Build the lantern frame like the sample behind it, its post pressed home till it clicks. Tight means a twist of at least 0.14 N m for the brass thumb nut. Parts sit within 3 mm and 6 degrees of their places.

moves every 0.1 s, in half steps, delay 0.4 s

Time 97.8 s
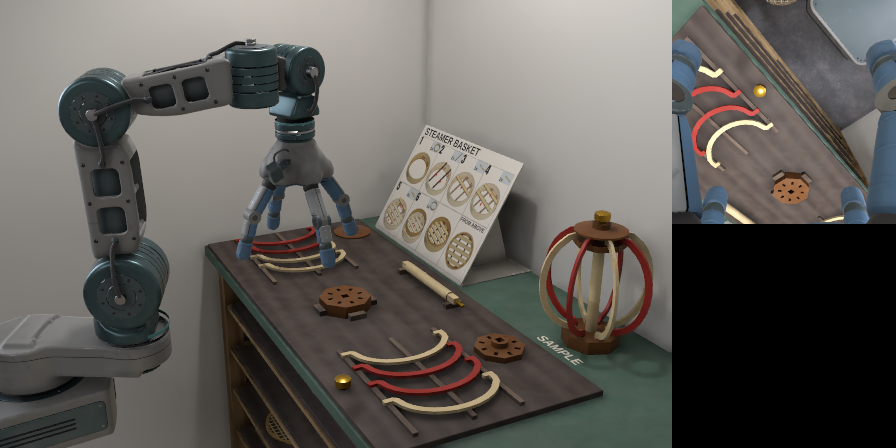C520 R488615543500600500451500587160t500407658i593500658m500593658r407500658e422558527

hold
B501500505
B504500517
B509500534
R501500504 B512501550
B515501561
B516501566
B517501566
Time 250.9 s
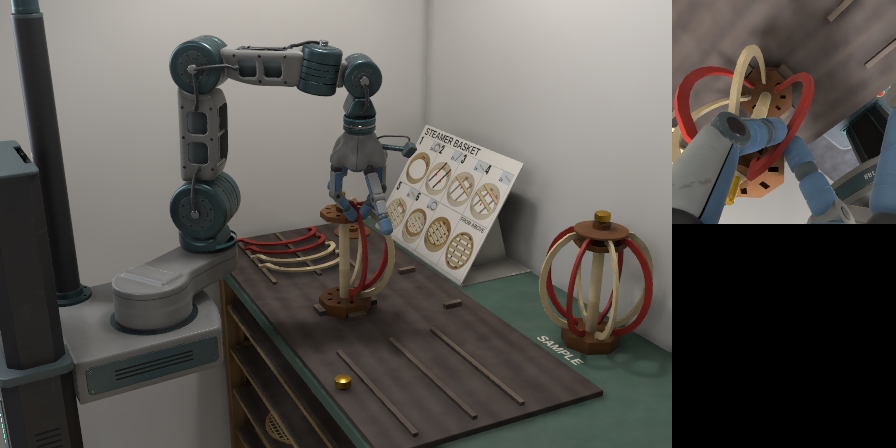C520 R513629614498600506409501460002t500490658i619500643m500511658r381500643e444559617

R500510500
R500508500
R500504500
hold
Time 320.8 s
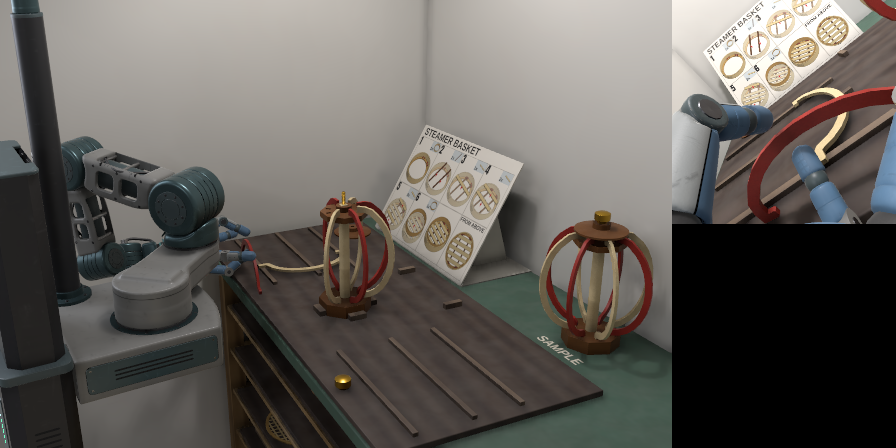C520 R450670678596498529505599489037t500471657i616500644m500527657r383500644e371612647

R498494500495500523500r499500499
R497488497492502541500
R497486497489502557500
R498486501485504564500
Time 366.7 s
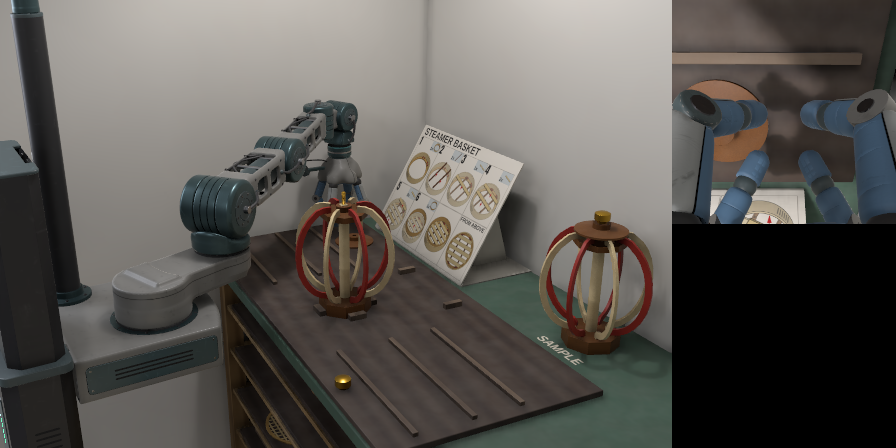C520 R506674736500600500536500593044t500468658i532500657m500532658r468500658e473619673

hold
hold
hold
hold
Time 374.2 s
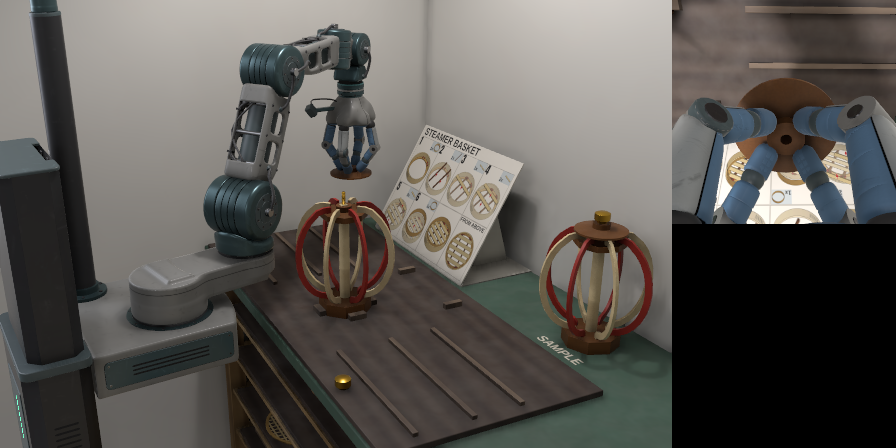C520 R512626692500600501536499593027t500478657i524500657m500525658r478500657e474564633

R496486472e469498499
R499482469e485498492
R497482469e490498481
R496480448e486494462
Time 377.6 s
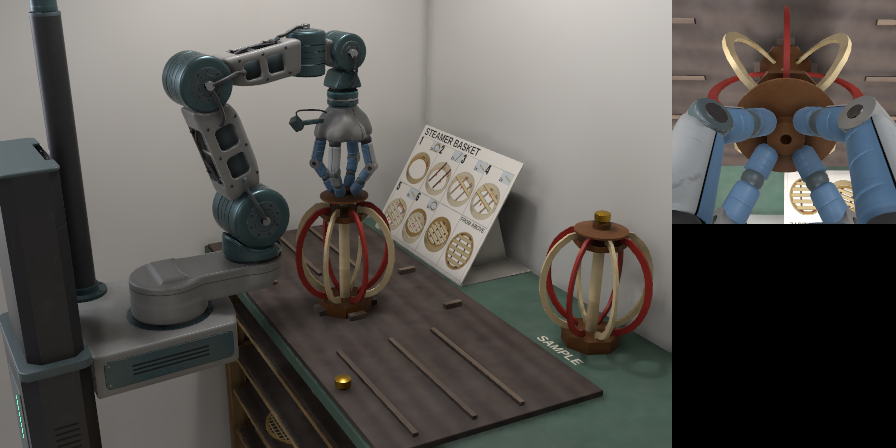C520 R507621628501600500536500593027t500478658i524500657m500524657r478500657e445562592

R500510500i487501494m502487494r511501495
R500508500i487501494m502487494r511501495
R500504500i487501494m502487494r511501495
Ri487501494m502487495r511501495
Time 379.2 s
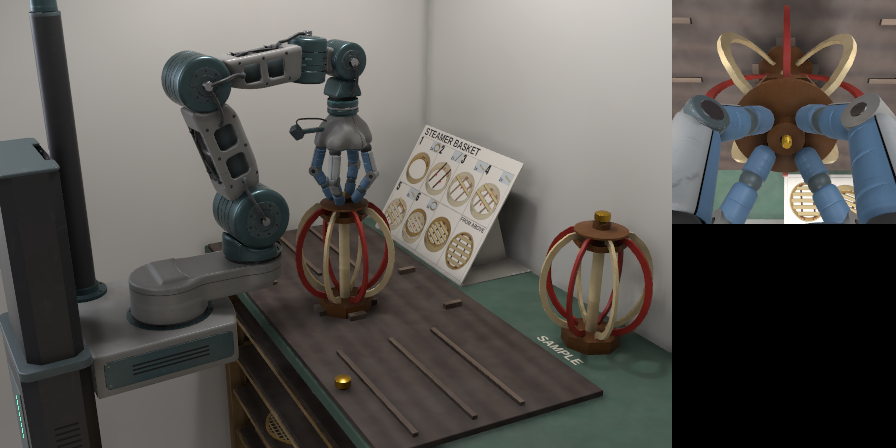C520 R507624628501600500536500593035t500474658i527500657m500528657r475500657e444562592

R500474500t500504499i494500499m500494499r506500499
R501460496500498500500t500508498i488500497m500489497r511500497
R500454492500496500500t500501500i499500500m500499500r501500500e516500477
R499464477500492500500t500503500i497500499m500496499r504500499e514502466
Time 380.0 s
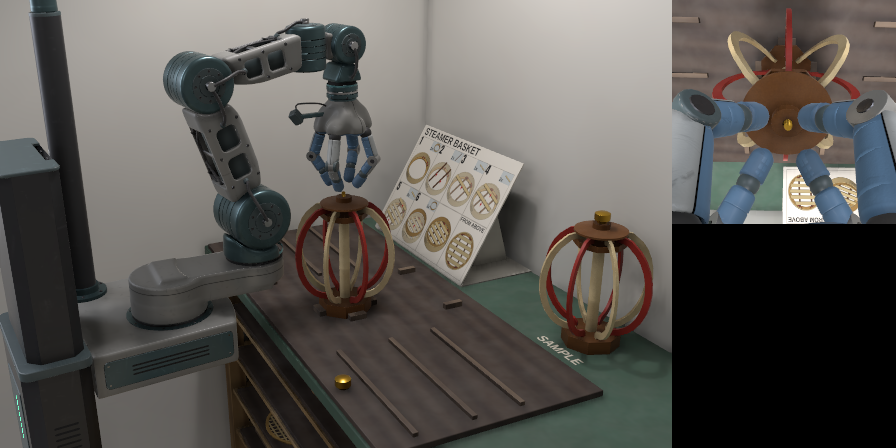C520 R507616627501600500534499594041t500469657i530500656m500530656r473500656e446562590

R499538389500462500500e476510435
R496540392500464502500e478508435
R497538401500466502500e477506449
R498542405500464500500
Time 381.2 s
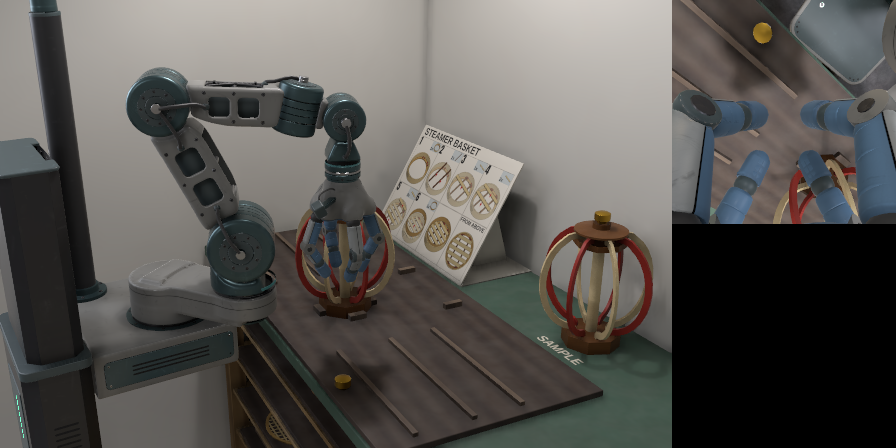C520 R505643567499600501457499590043t500469657i532500657m500531657r469500657e435564563

R501580469499484498500e556486454
R501564488e548494470
R500544498e535500483
R502524500
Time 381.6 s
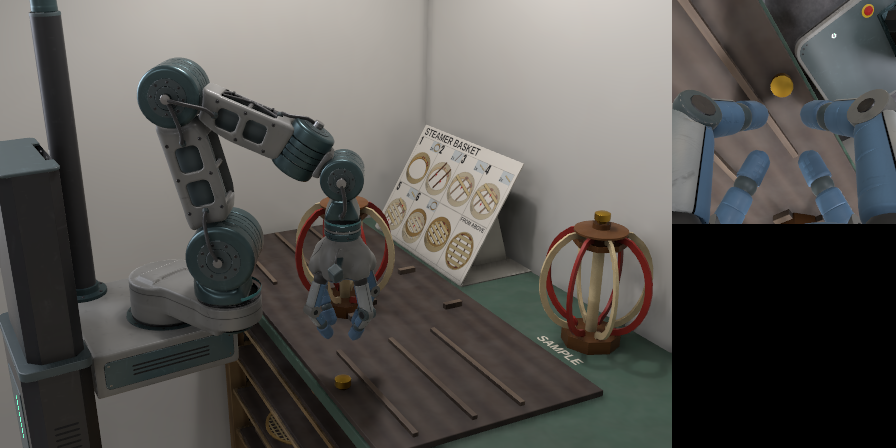C520 R504663553499600501436499577043t500469657i532500657m500531657r469500657e445559556

R500508500
hold
hold
R502502500
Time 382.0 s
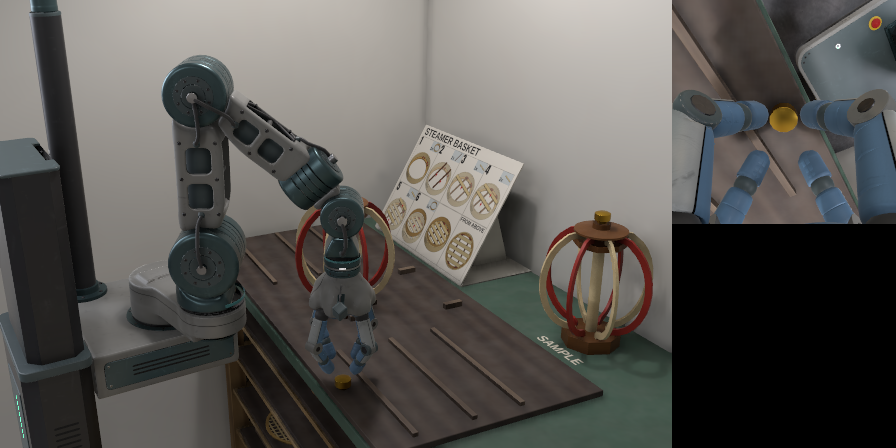C520 R504673551499600500433499575043t500469657i532500657m500531657r469500657e452558552

R502512500
R500520500
R498528500
R498532500e531506489
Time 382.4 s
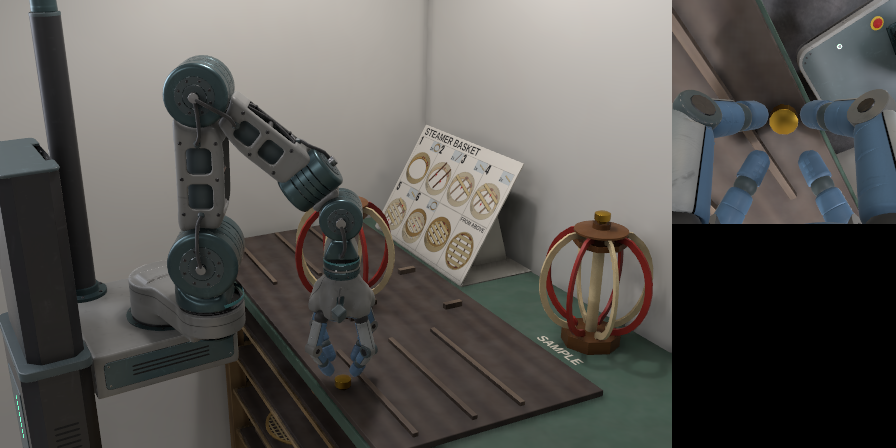C520 R504673551500600500434500575043t500469657i532500657m500531657r469500657e452558552

R498530500e529508490
R500524498500500500500t500505500i496500500m500495500r505500500e522506495
R500514500
Rt500505500i496500500
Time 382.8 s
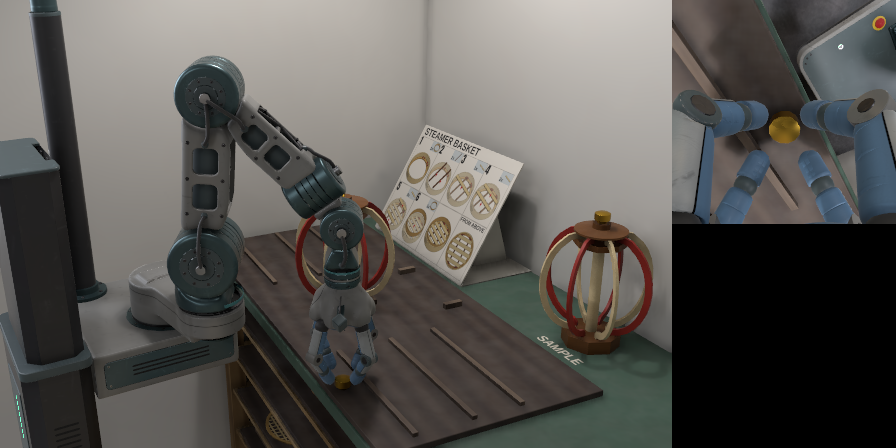C520 R504679551500600500434500575043t500469657i532500657m500531657r469500657e458559551

Rt500505500i496500500m500495500r505500500
Rt500505500i496500500m500495500r505500500
Rt500505500i496500500
Rt500505500i496500500m500495500r505500500
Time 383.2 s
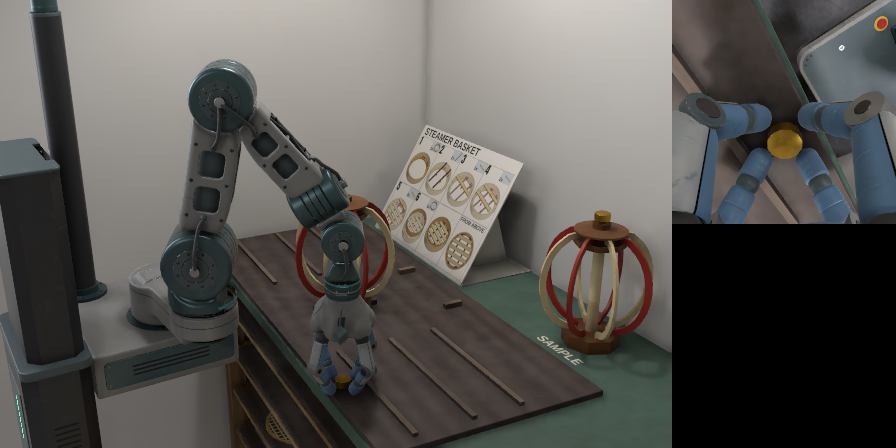C520 R504682551499600500434500575034t500474657i528500657m500527657r473500657e461560550

Rt500499500i496500500m500500499r501500500
Ri496500500m500500499
Rt500503499i498500500m500496499r503500499
Rt500507498i494500497m500491497r508500497
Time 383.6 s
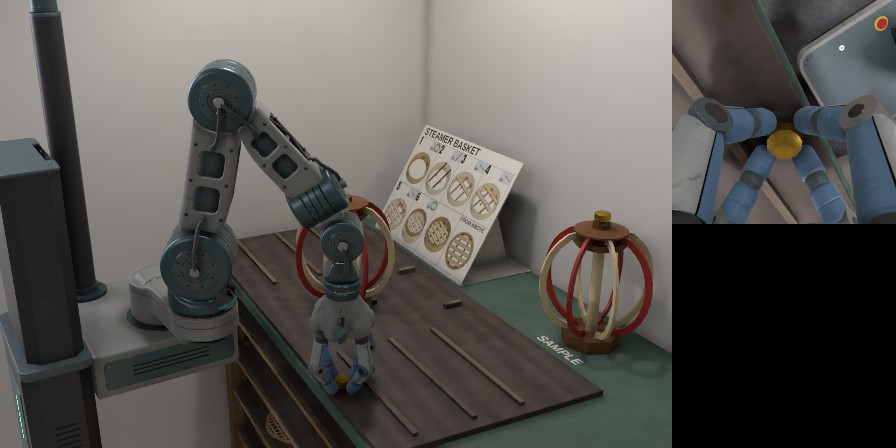C520 R504682551500600500434500575026t500479658i524500657m500524658r477500658e461560550

Rt500508497i492500496m500489496r511500496
R500498502500498500500
R501492506500492500500
R501482513500482500500r509500496e481500494
R503464523500464500500e463498489
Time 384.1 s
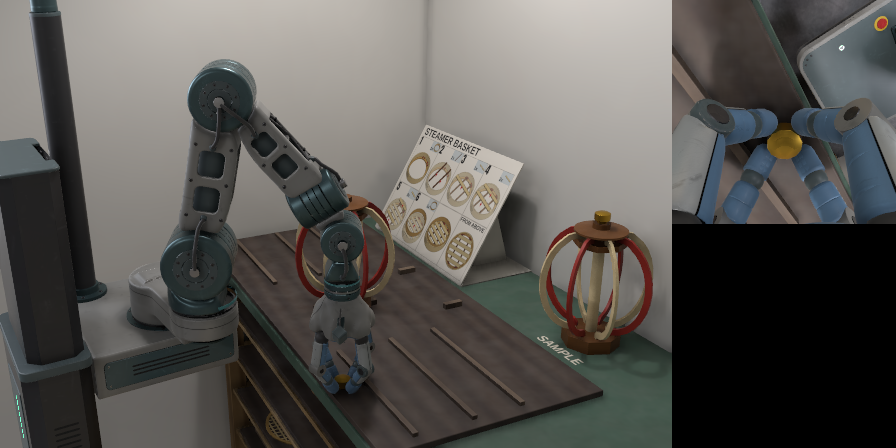C520 R504682551500600500434500575024t500479658i522500657m500523657r478500658e461560550

R499444533500448500500e449498490
R501424549500436500500t500507497i491500496m500489495r510500495e440496492
R500408560500432500500t500508497m500487495r512500495e444494493
R501396564502442500500i489500495m500486494r513500494
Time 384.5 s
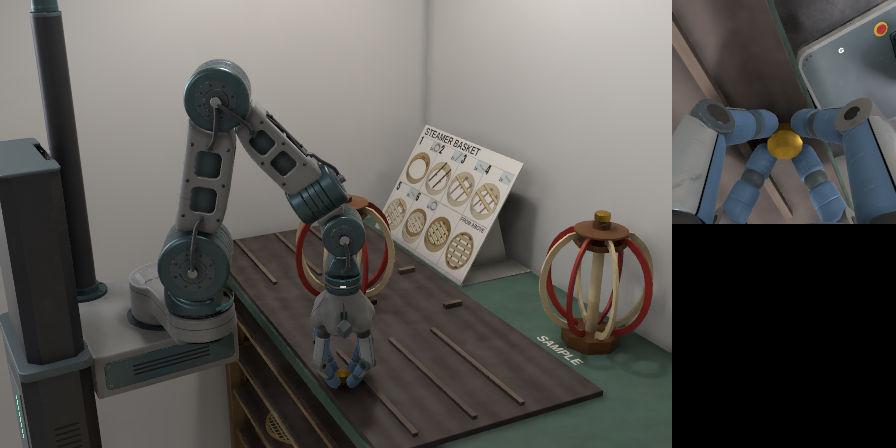C520 R504680553499600500426500568024t500480657i521500657m500523657r478500658e459560550

R501390566502456500500
R503394564500470502500t500509496
R503406558500480502500
R503428542501488502500
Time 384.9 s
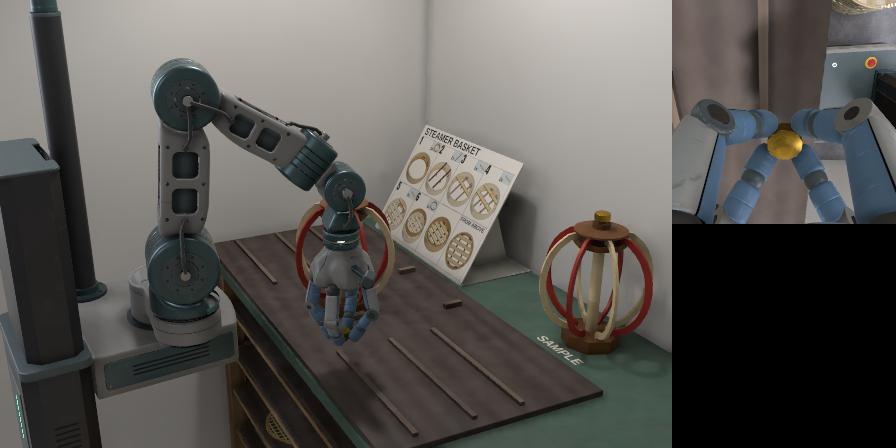C520 R505662563500600499404501528023t500480657i521500657m500522657r479500657e447559548

R501450529501494502500
R501466521500496500500
R501470521500496500500
R501452531500494500500
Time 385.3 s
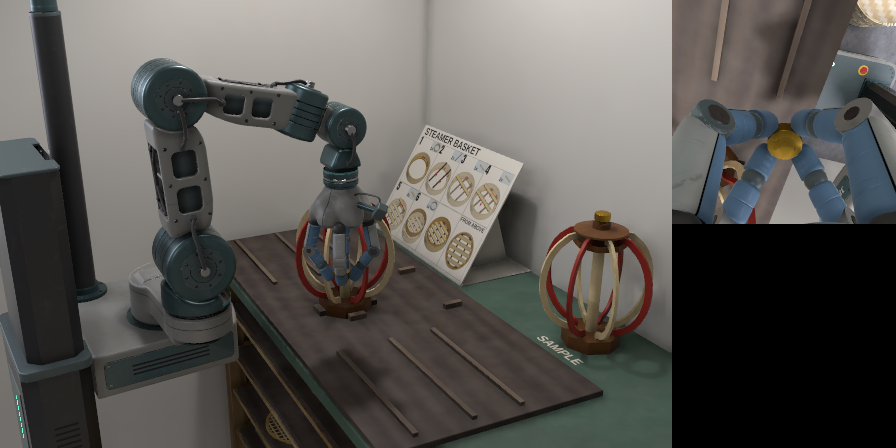C520 R505640577500600499400500507023t500480657i521500657m500522657r479500657e441558547

R501432548500492500500
R503422566500486502500
R503422577500482502500
R502440572500482502500
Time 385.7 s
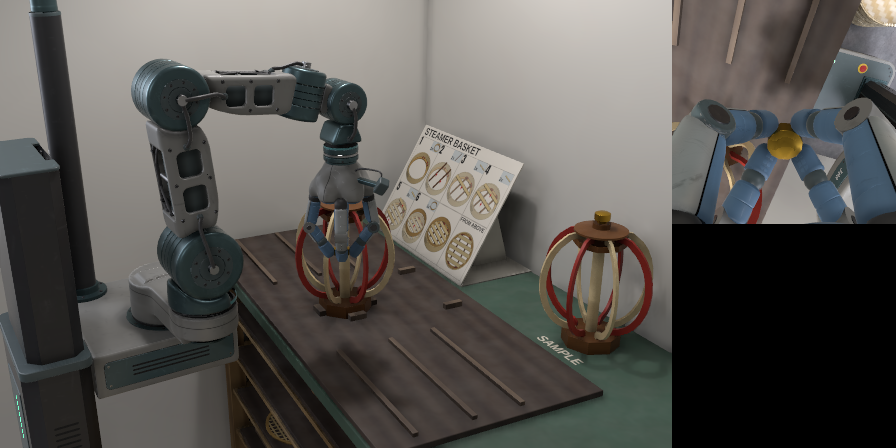C520 R505633581500600500400500504023t500480657i521500657m500522657r479500657e442558547

R500458562500484500500
R502470560500484500500
R504478573500480500500
R502488587500476500500i490501495m501486493r512501494
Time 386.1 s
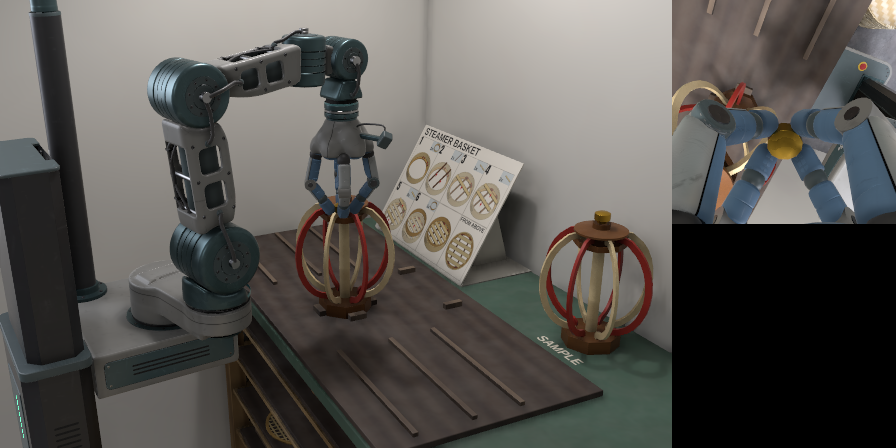C520 R506616597500600500400500491023t500480657i521500657m500522657r479500657e450558552

R501494593500472500500
R502500589500472500500i490501495m501486493r512501494
R502506572500478500500i490501495m501486493
R500510551502484499500i490501496m501486494r512501495
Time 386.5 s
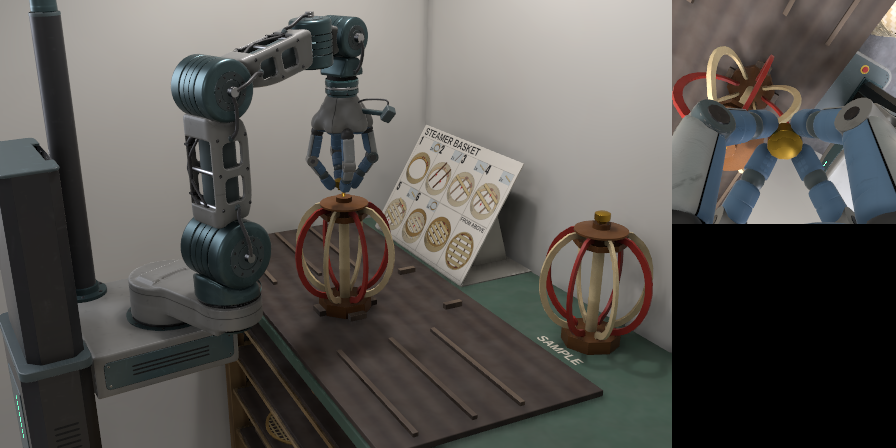C520 R506611610500600499402500479023t500480657i521500657m500522657r479500657e456558557

R500516527502492499500i490501496m501486494r512501495
R500520508i490501496m501486494r512501495
R500514500500500500500i490501495m502486493r512501494
Ri490501495m502486493r512501494
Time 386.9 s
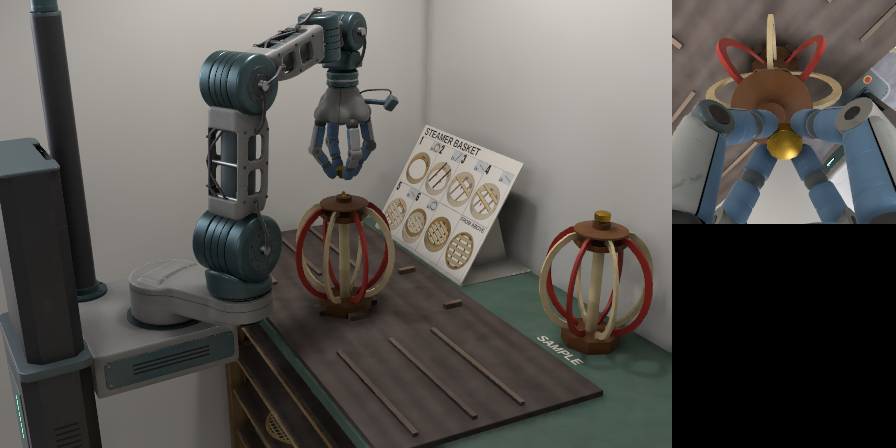C520 R507611627500600499408499462023t500480657i521500657m500522657r479500657e465558569

Ri490501495m502486493r512501494
Ri490501496m502486494r512501495
Ri490501496m502486494r512501495
R502504500i490501496m502486494r512501495
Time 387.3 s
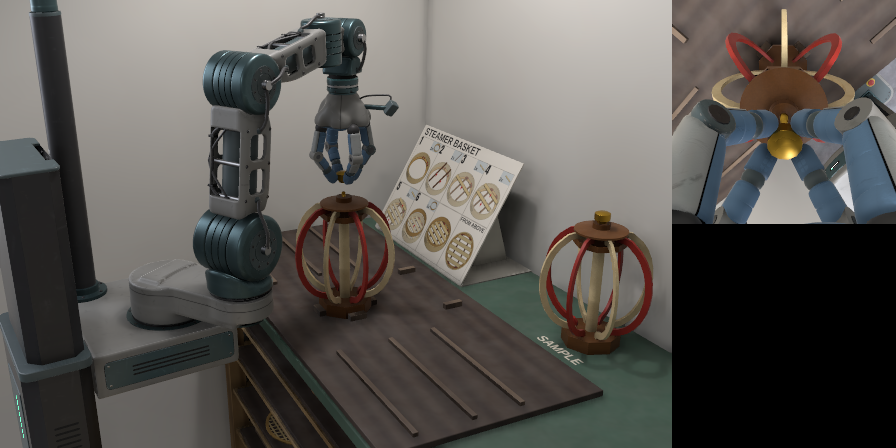C520 R507614629500600499408500460023t500480657i521500657m500522657r479500657e466559571

R502508500i490501495m502486493r512501495e510506502
R502510500i490501495m502486493r512501495e510510500
R502512499i490501495m502486493r512501495e504510499
R500514500i490501496m502486493r512501495
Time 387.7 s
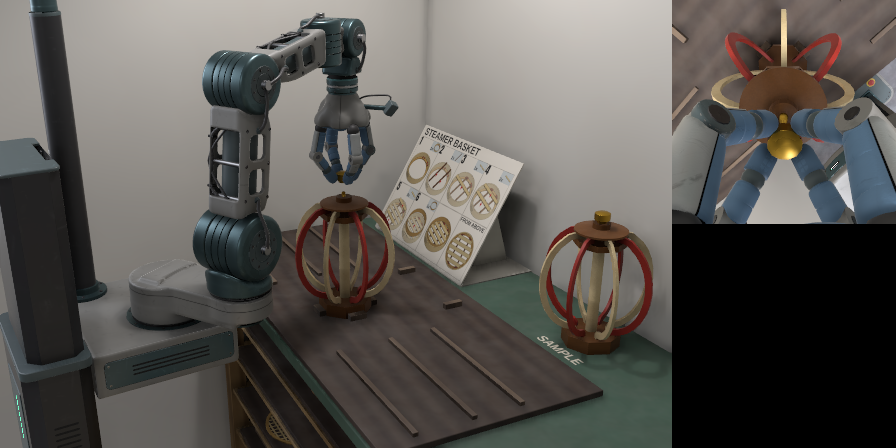C520 R507614629500600500408500460023t500480657i521500657m500522657r479500657e466559571

R500514502i490501496m502486493r512501495
R500512500i490501496m502486494r512501495
R500510498i490501496m502486494r511501495
R500510500i490501496m502486494r511501495
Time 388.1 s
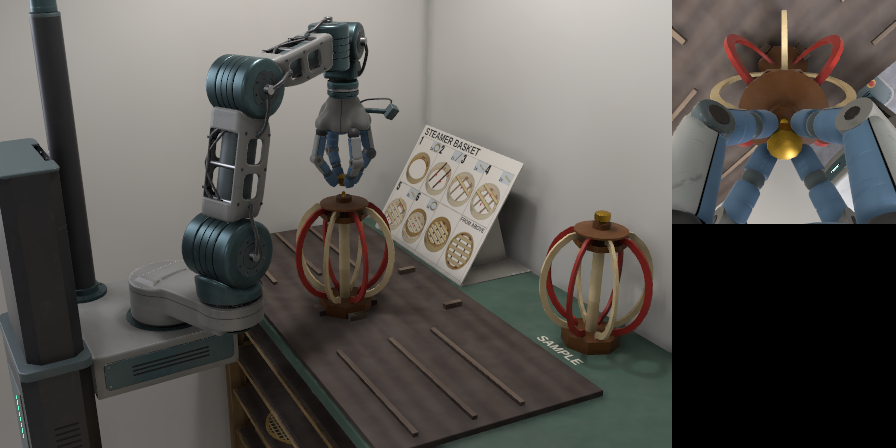C520 R507616629500600499408500460023t500480657i521500657m500522657r479500657e468560571

R500508500i490501496m502485493r511501495
R500508500i490501496m502485493r511501495
R500508500i490501495m502485493r511501495
R500508500i490501495m502485493r511501495
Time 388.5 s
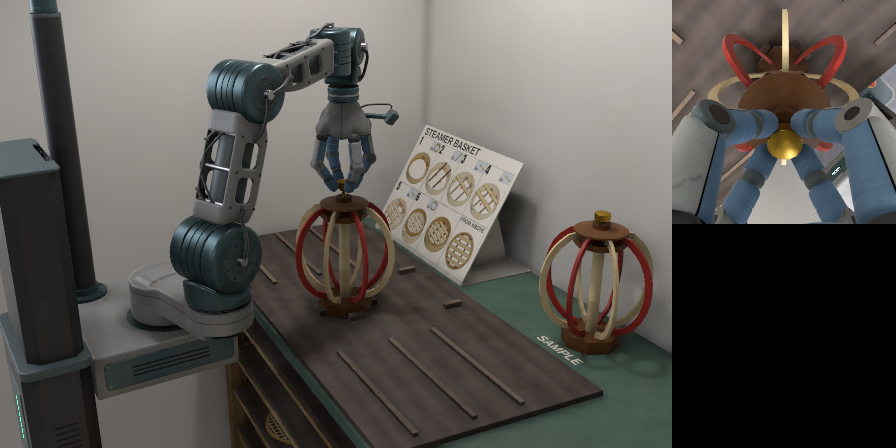C520 R507619629500600499408500460023t500480657i521500657m500522657r479500657e467562571

R500506500i490501496m502485493r511501495
R500500500i491501496m502485493r511501495
Ri491501496m502486493r511501495
R502500500i490501496m502485493r511501495
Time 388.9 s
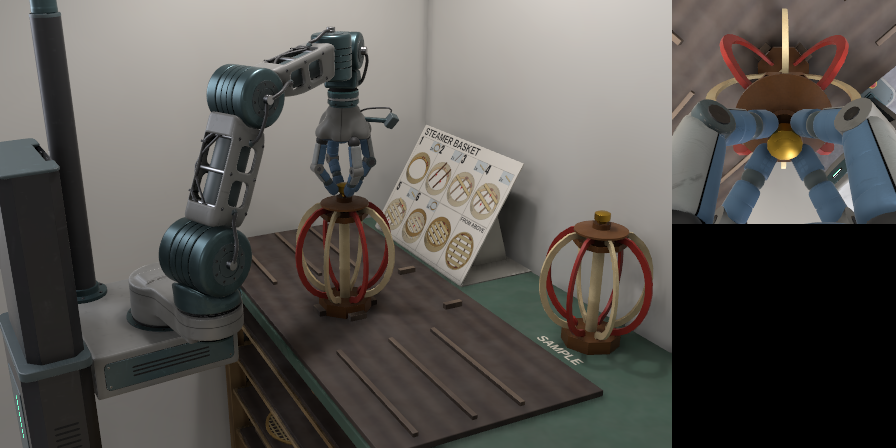C520 R507620629500600499408500460023t500480657i521500657m500522657r479500657e467565572

Ri490501496m502485493r511501495
Ri490501496m502485493r511501495
Ri490501496m502485493r511501495
R500500500500502500500i490501496m502485493r511501495
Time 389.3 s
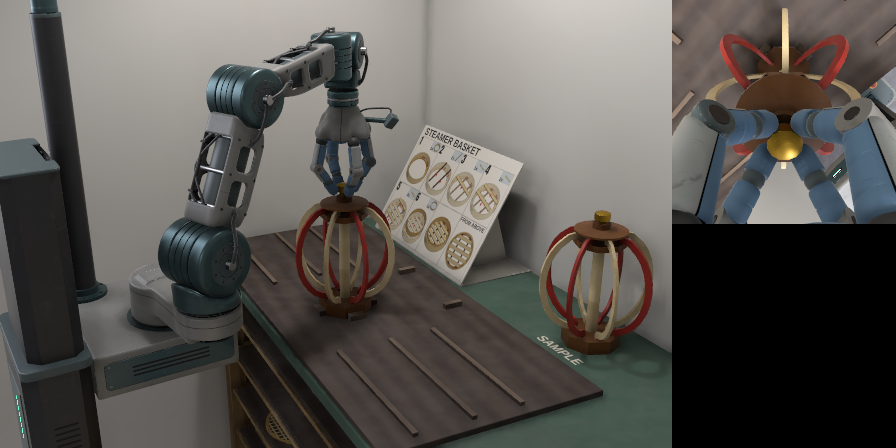C520 R507620629500600499408500460023t500480657i521500657m500522657r479500657e467564572

R500500500500536500500i490501496m502485493r511501495
R500500500500576500500i490501496m502485493r511501495
R500500500500600498500i490501496m502485493r511501495e487510503
R501500502500606498500i490501495m502485493r511501495
R500500500500606500500i490501495m502485493r511501495
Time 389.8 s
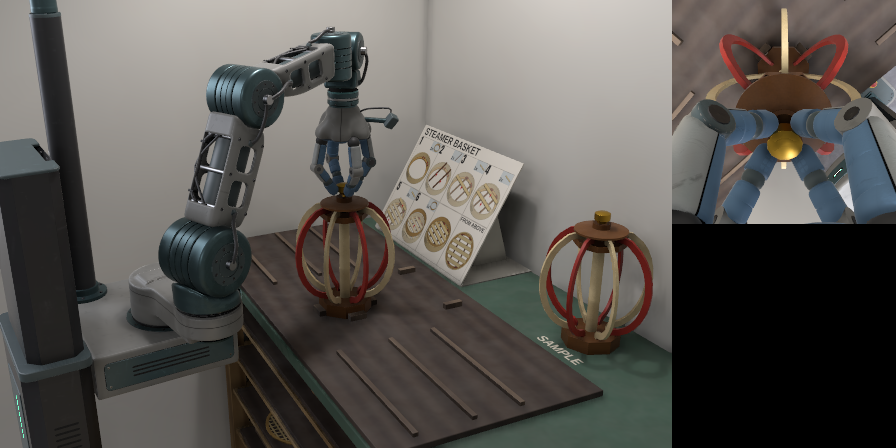C520 R507620629500600499405500469023t500480657i521500657m500522657r479500657e467564572

R502502500500604500500i490501495m502485493r511501495e494506507
R500500500500604500500i491501496m502485493r511501495
R498500500498606500500i491501496m502485493r511501495e499506504
R501500502498606500500i490501496m502485493r511501495
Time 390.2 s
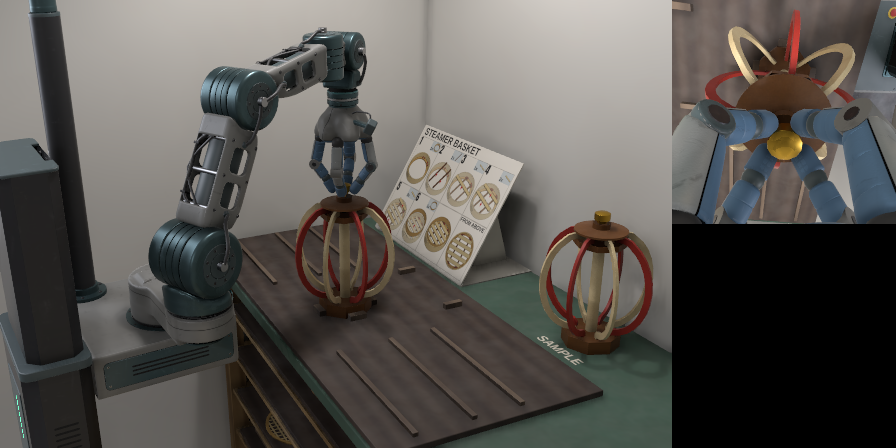C520 R507620629500600500410500543023t500480657i521500657m500522657r479500657e465565572

R502500500499606498500i490501496m503485493r511501495
R500500500500606498500i490501496m503485493r510501495e500498500
R500500500499604498500i490501496m503485493r510501495e500508502
R500500500498594500500i490501496m503485493r510501495e504500499
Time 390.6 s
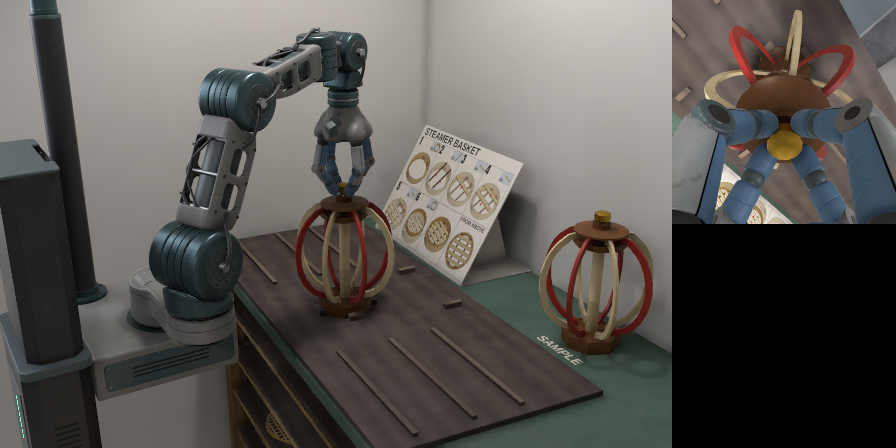C520 R507620629499600499457500590023t500480657i521500657m500522657r479500657e464566573

R502500500500582500500i490501496m503485493r511501496e506480493
R501500502500574500500i490501496m503485493r511501496
R500500500500582500500i490501496m503485493r511501496
R498500500500594498500i491501496m503485493r510502495
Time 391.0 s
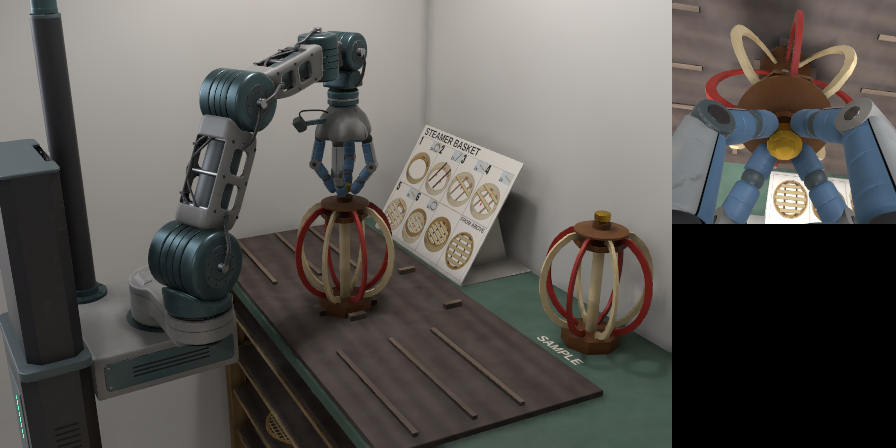C520 R507620629500600499539501592023t500480657i521500657m500522657r479500657e464566573

R500502500500602498500i490502496m503485493r511502495
R500502500500606500500i490502496m503485493r511502495
R500502500498606500500i490502496m503485493r510502495
R500502500498604500500i490502496m503485493r510502495
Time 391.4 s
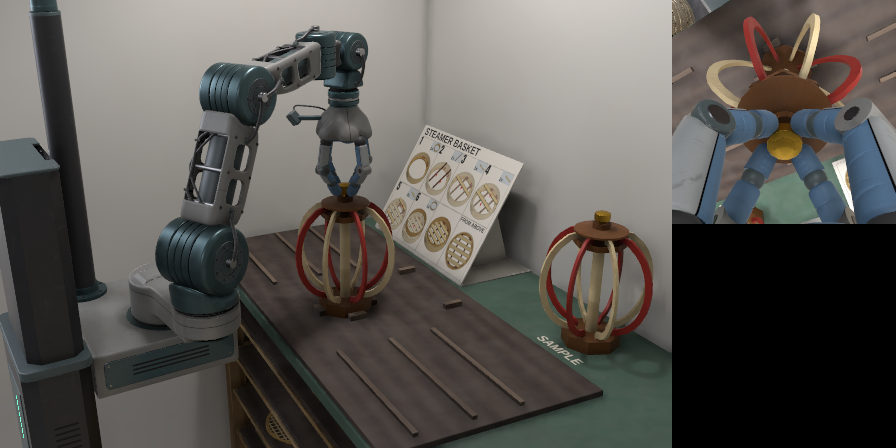C520 R507620629500600499581501559023t500480657i521500657m500522657r479500658e464564573

R502502500500604498500i490502496m503485493r510502495
R498500500500606498500i491502496m503485493r510502495
R500502500498606500500i491502496m503485493r511502496
R502502500498606500500i491502496m503485493r511502496
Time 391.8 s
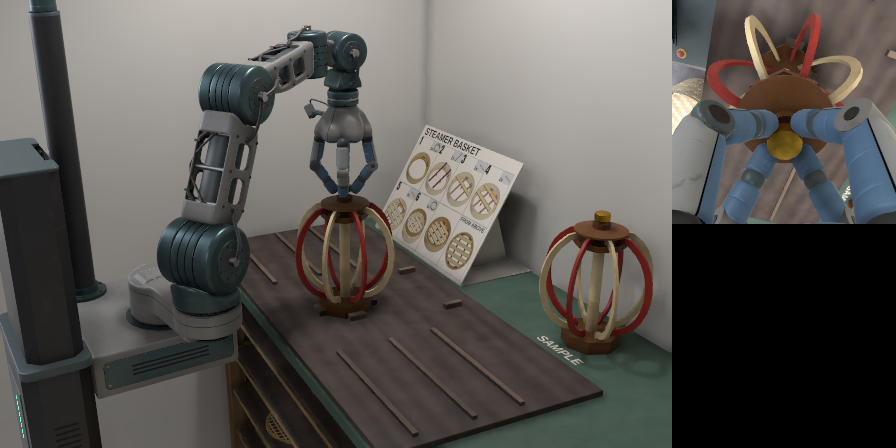C520 R507620629500600499599500486023t500480657i521500657m500522657r479500658e464564575

R500500500498604500500i491502496m503485493r511502496
R500502500500602500500i491502496m503485493r511502495
R500502500500570500500i491501496m503485493r511502495
R499500498498528500500i491501496m503485493r511502495
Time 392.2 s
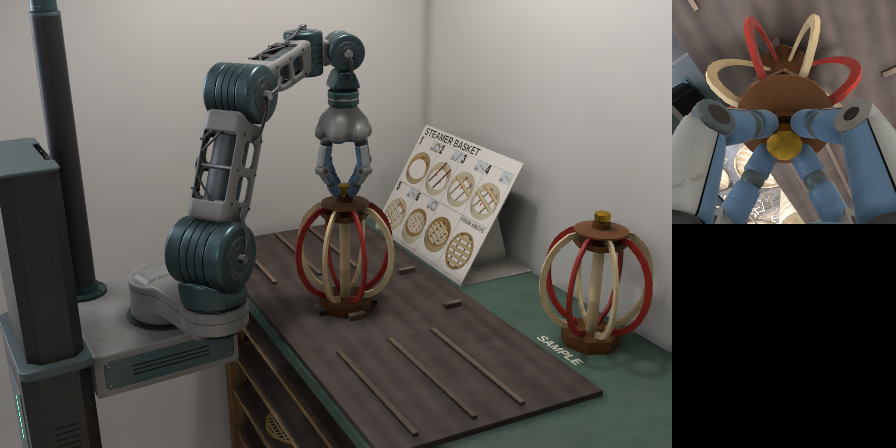C520 R507621629500600500560500420023t500480657i521500657m500522657r479500657e465564578

R500500500i491501496m503485493r510502495
Ri491501496m503485493r510502495
R500500500500500500500i491501496m503485493r510502495
R500500500500508500500i491501496m503485493r511502495
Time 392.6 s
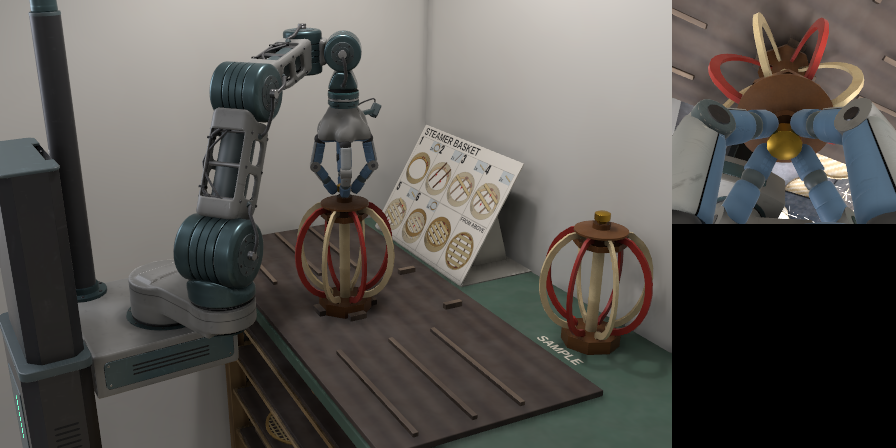C520 R507621629500600500503500400023t500480657i521500657m500522657r479500658e467564582

R500500500500544500500i491501496m503485493r511502495e502502500
R500500500500584500500i491501496m503485493r511502495e500502498
R500500500498604500500t501509496i491501496m503485493r511502495e502500499
R500500500498608500500t501509496i491501496m503485493r510502495e500500498
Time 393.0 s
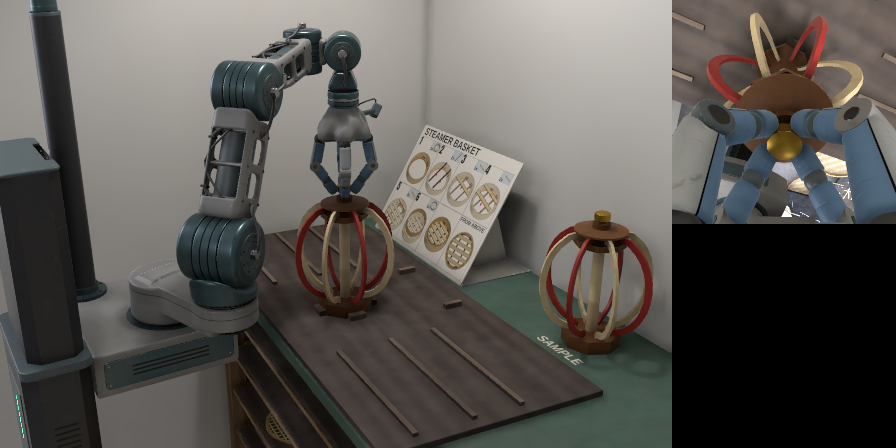C520 R507621629500600500501500400023t500480657i521500657m500522657r479500657e467564582

R500500500500610498500t501509496i491501496m503485493r510502495
R500500498500610498500t501509496i491501496m503485493r510502496e503502507
R500500502500608500500t501509496i491501496m503485493r511502496
R500500500498600500500t501509496i491501496m503485493r510502496e506498510
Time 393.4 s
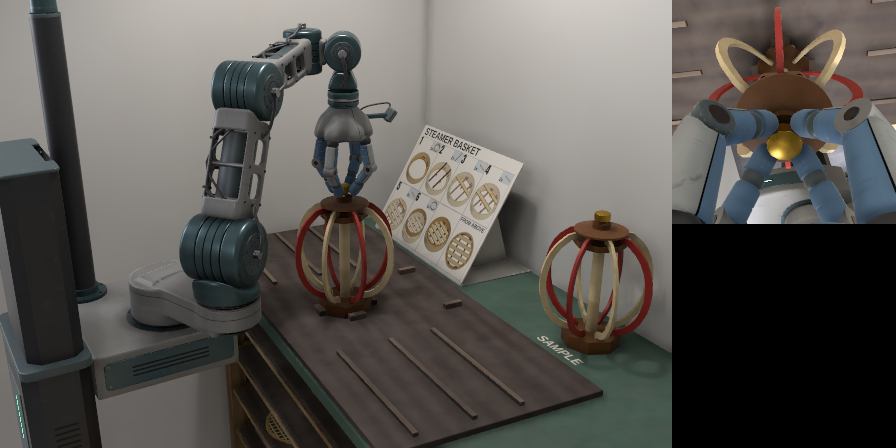C520 R507621629500600499445499417023t500480657i521500657m500522657r479500657e467564582

R500500502498564500500t501509496i491501496m503485493r511502495
R500500500500524500500t501509496i490501496m503485493r510502495
Rt501509496i490501496m503485493r510502495
Rt501509496i491501496m503485493r510502496
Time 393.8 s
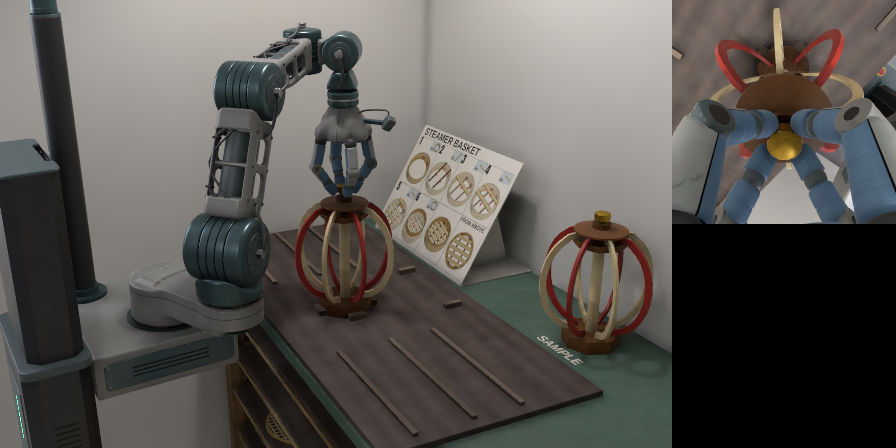C520 R507621629500600500402500482023t500480657i521500657m500522657r479500658e468564583

Rt500507497i493501497m502489495r508501497
Rt500502499i497500499m501496498r503500499
Rt500499500i501500500m500501500r499500500
Rt500497500i503500500m500503500r497500500
R500502500t500495500i505500500m500505500r495500500
